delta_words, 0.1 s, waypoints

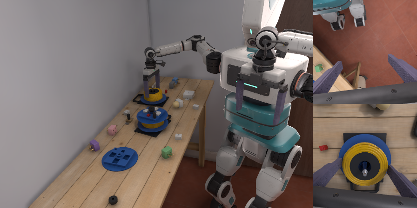R -71 723 1540, 0 100 0, -49 0 -87, 128. L 316 470 773, 0 100 0, 65 0 -76, 128. Base. Camera 794, -3 47 88, 100 7 0

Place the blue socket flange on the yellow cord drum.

R up 21 ccw 1 L right 0 B500500500
